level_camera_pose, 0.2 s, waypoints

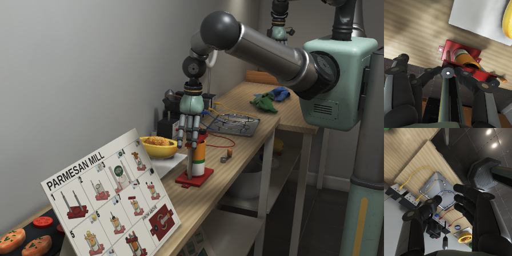R 394 377 2285, -1 100 0, 56 0 -83, 24, tips 0 -22 144, 23 20 146, 0 20 146, -23 19 146. L 21 532 1576, 0 100 -1, 14 1 99, 23, tips 0 22 145, 23 -82 144, 0 -19 147, -23 -78 146. Base. Camera 697, 1 30 95, 100 -5 0
R598594821499600500556500417024t500500500i500500500m500500500r500500500 L505633644500600499514501599023t500500500i500500500m500500500r500500500 B500500500

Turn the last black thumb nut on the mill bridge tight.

R598594821500600500557500418024i500499500r500499500 L505633644500600499514501599041t500510500i500489493m500490499r500486492
